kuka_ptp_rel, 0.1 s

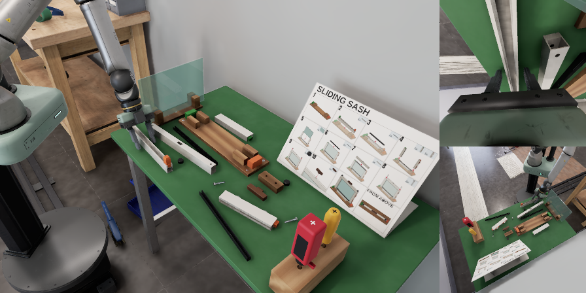R joints -61 50 -30 129 -61 5 -35, 422 142 19, 33 -30 -89, 67 74 0, 48. Torso joints 496. Base. Camera 834 -702 742, -14 76 -63, 98 18 0

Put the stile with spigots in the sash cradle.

GRIP(7.5)
